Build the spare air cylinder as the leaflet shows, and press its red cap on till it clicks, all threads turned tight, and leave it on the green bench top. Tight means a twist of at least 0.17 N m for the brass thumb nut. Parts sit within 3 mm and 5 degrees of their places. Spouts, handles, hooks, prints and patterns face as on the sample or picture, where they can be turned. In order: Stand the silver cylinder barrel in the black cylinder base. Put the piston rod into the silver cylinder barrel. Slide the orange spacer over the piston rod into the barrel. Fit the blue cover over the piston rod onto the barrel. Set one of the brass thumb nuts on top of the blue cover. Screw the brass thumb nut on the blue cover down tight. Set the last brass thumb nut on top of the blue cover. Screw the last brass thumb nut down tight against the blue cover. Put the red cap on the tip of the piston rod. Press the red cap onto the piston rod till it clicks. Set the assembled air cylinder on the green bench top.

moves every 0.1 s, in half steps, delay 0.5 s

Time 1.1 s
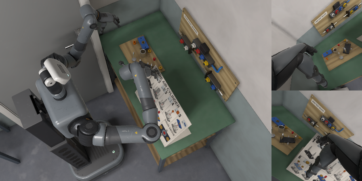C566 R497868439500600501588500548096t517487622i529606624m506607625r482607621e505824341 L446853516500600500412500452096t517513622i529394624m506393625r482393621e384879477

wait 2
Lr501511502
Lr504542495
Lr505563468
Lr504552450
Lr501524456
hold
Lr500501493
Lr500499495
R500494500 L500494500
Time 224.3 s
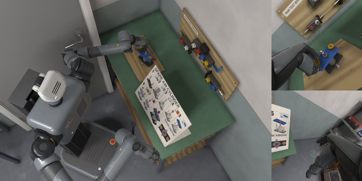C566 R500860327500600501591500459096t517487622i529606624m506607625r482607621e428816261 L494908510499600501404499470016t518467623i525435624m506435624r487458557e388857468

L500498500498436501500t500501500i500496500m500497500e489546457
L502498499500408500500i500498500
L503498498500394500500t500501500i500501500m500499500
L503498498502388499500t500503500i500501500r500501503
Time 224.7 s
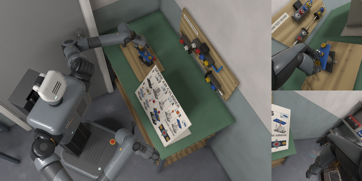C566 R501860327500600500591500459096t517487622i529606624m506607625r482607621e428816261 L494908509500600500400500508019t517470623i525434625m506434624r487458557e390847477

L504500499503388500500t500504501r500501505
L504502502501386502500t500504501i500499500r500501506
L502502503501386502500r500500506
L501502502501394502500t500498500i500503500m500503500r500500505e606536469
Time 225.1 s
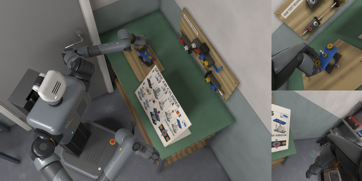C566 R500860327500600500591500459096t517487622i529606624m506607625r482607621e427816261 L494907510499600499410499457023t517471623i526431625m506431624r487459558e388856468

L501500502501426502500t500495500i500505500m500505500r500500503
L501500502502462503500
L498500501501492502500t499500500i500499500m500500499
L497500500500520500500t500492498i500503499m500503498r500500499
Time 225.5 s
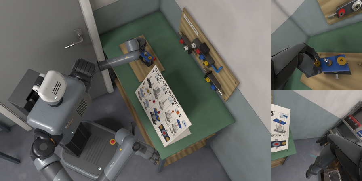C566 R500860327500600500591500459096t517487622i529606624m506607625r482607621e427816261 L495907510501600499472499404027t517475623i526431625m506431624r487460563e402874453

L497500500500562500500t502482494i499508497m500508496r500500497
L497500500500596500500t503473490i499513496m500512496e401470529
L494500499500610500500i499513496m500512496r500500497
L496498501500614500500t502475490i499513496m500513495r500500497
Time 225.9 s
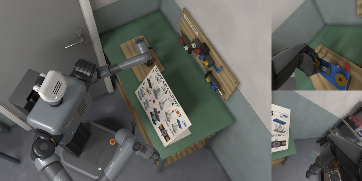C566 R501860327500600500591500459096t517487622i529606624m506607625r482607621e427816261 L495907510500600500517500401020t517471624i525435625m506434625r487460567e419879448

L497498502500614500500t502476491r500500497
L497498502500612497500t501478492i499513496m500512496r500500497
L495498503499608498500t501480493i499511497m500510496r500500497
L496498505499600498500t500485495i499508498m500507497
